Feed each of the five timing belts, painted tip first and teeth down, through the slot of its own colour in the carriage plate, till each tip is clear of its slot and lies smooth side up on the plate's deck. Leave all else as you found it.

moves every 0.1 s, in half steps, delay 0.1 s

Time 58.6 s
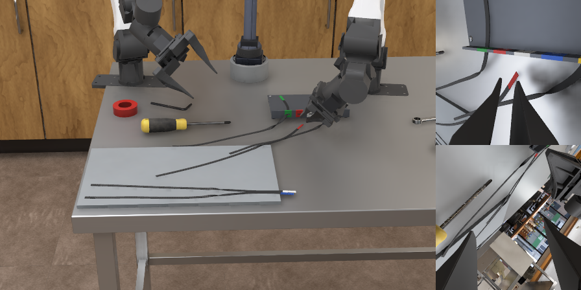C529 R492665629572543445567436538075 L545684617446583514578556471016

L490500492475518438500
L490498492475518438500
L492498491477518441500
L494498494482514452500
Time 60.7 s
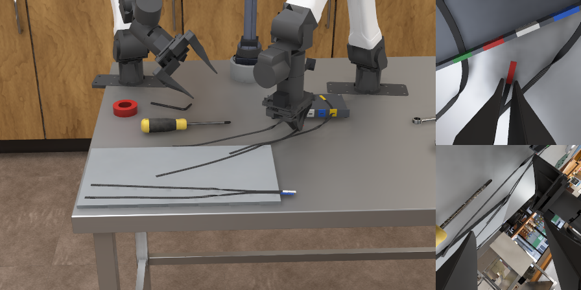C529 R492665629572543445567436538075 L541689613499600499583500444006

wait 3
L500502500500500500500
L499490498500496500500
L501484502498484501500
L501480506499472503500
L500480507498466504500
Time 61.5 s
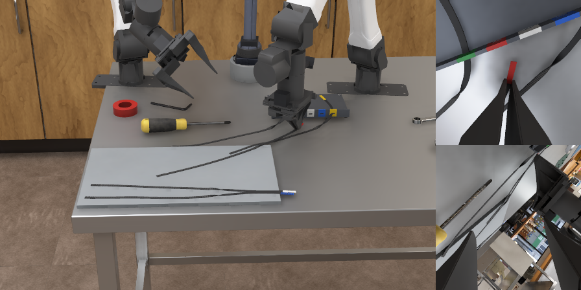C529 R492665629572543445567436538075 L542687613499600499586500449006

L501484509497470502500
L500490512498482501500
L502496511
L502498511502498499500
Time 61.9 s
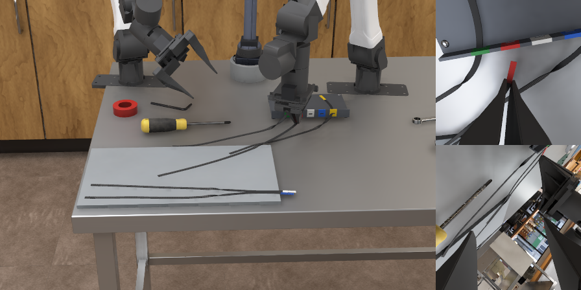C529 R492665629572543445567436538075 L541685615498600498593501463006

L502498511
L502498511
L502498511
L501498509
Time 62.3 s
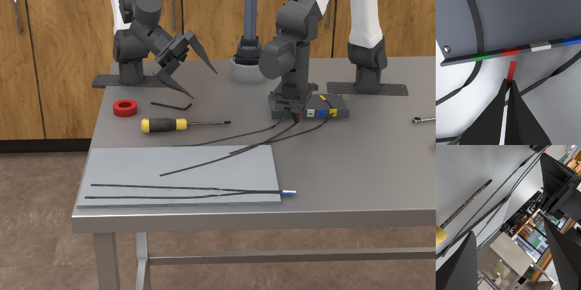C529 R492665629572543445567436538075 L542685617498600498593501463006

hold
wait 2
L500498504
L500498507
L499498510
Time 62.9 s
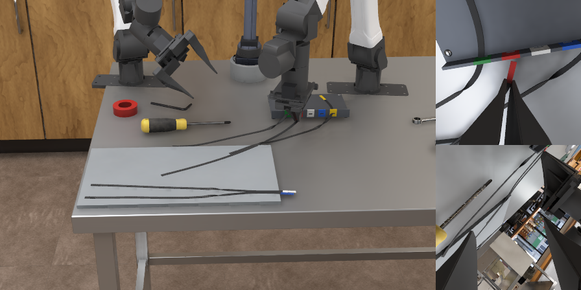C529 R492665629572543445567436538075 L542685617498600498593501463006

hold
L500498507
hold
L501498506500494500500
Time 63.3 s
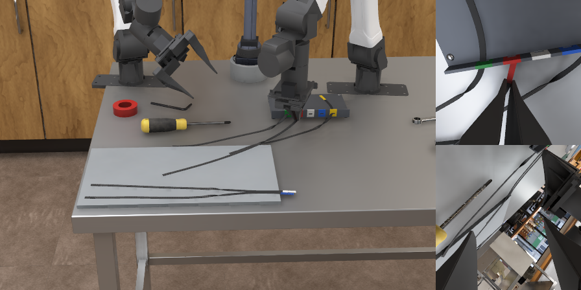C529 R492665629572543445567436538075 L542685618498600499593501463006

L500500504502488499500
L503500505502480499500
L505500504502472499500
L509500506502464499500
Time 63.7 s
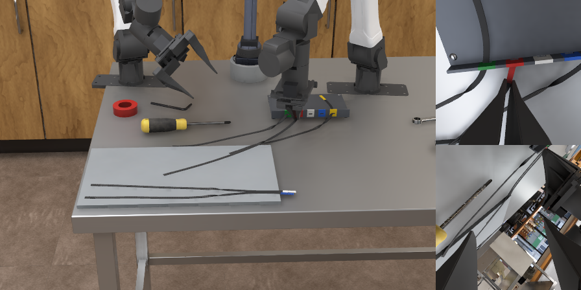C529 R492665629572543445567436538075 L542685619499600499597501474006

L511500507502462499500
L509498506502472499500
L505498504500486500500
hold
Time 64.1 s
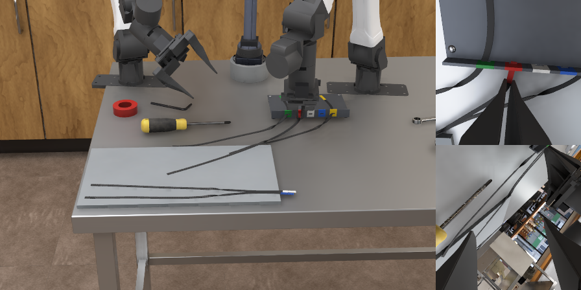C529 R492665629572543445567436538075 L543685620500600500600500491006

L501498502
hold
L503498501500496500500
L503498508500490500500
L502500518502486499500
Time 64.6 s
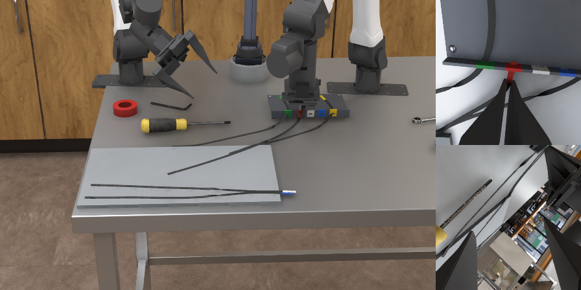C529 R492665629572543445567436538075 L544685620500600500600500492006

L503500524501486497500
L503502524501490497500
L502500518
L502500511500498500510
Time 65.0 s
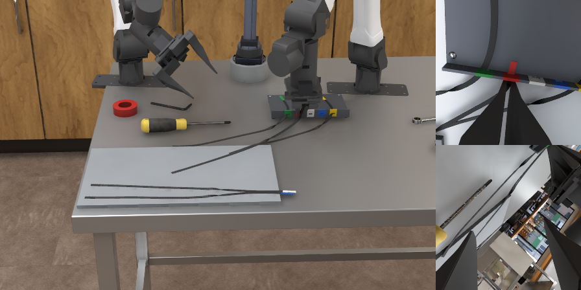C529 R492665629572543445567436538075 L544685624501600500600499500006

L503500508502498499507
L501498506502500499500
L501492502
L501482497500500500500
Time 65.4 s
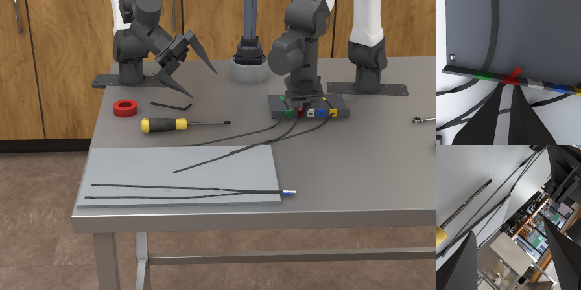C529 R492665629572543445567436538075 L544685624501600500600499501013

L500474504496500500500
L500472514488502503510
L502480525476500503500
L505494535470500505500
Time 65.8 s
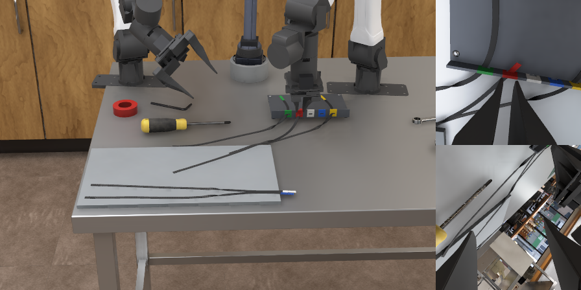C529 R492665629572543445567436538075 L544681624500600494600500501023

L505508530478500502500
L505514516488500500500
L500512504
L501506502499500498500
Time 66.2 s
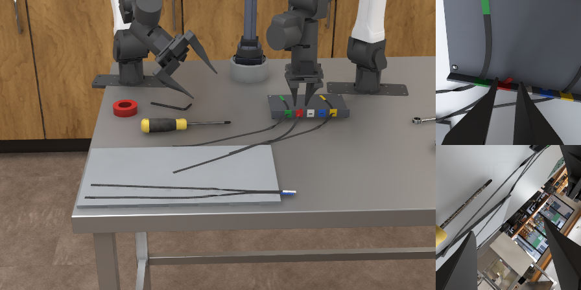C529 R492665629572543445567436538075 L544682629499598482600501501023

hold
hold
hold
L500506500
L500510500
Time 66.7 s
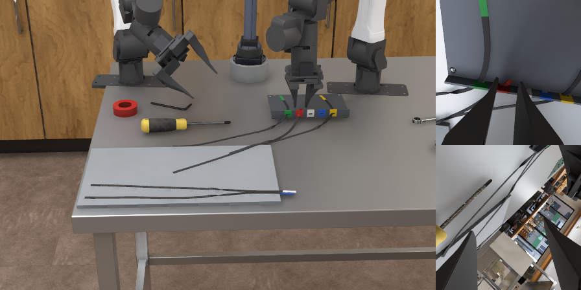C529 R492665628572543445567436538075 L544682629499598482600501501023

L498516501
L498518501
L498514501
L500510500
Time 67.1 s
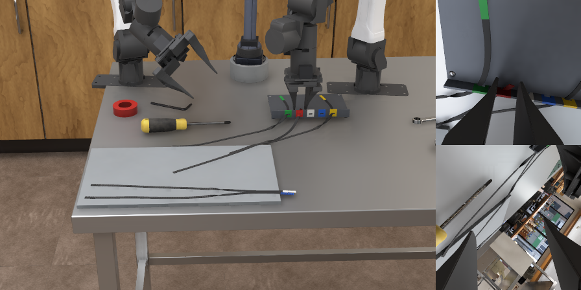C529 R492665629572543445567436538075 L544685629499598482600501501023

hold
L501508502500500500484
hold
hold
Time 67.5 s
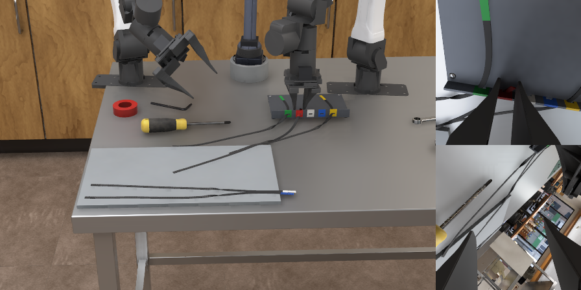C529 R492665629572543445567436538075 L544685629498598481600502501005

hold
L503508501
hold
hold
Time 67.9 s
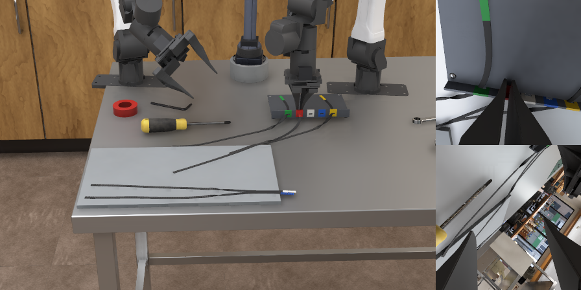C529 R492665629572543445567436538075 L544685629498598481600502500006

L501502506
L503498508
L502496515500498500500
L500496523500496500500
L494496539500484500500
L490496551502470499500
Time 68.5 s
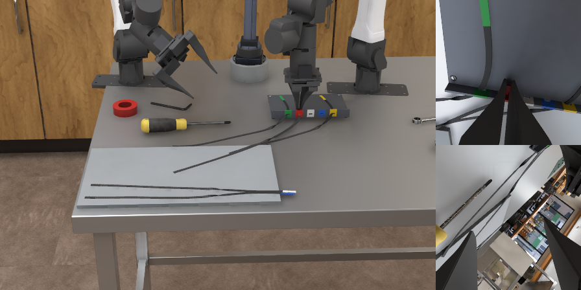C529 R492665629572543445567436538075 L543684631499598481600502503006

L487496565502456499500
L484496569502452499500
L485498566502460499500
L488502552502474499500
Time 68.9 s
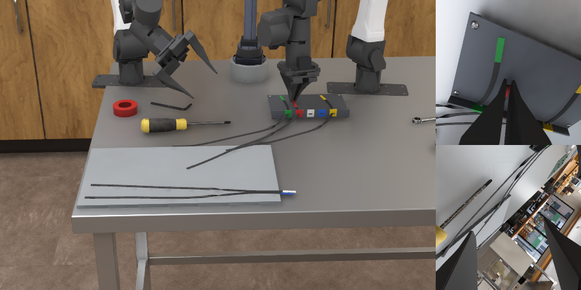C529 R492665629572543445567436538075 L540683643503598482596502529006

L495504536502486499500
L498504523
L500504512
L503502505499500498500
